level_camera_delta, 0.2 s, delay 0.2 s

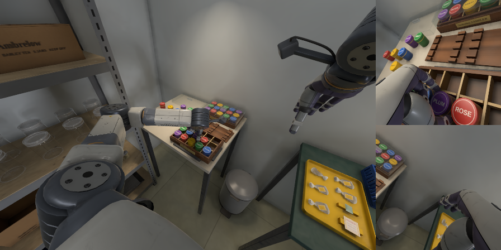R 301 209 275, 0 100 0, 64 0 77, 96, tips 15 -12 123, 21 106 124, 4 106 125, -13 107 122, -28 104 102. L 50 489 485, -1 100 -1, 10 -1 -99, 29, tips 14 -17 125, 16 -77 126, 7 -45 63, -11 -43 57, -22 -42 51. Base. Camera 544, 0 65 76, 100 0 0

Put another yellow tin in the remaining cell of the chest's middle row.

R500500500 L500492500500500500505t500503500i500496500m500501510r501502507l500501507
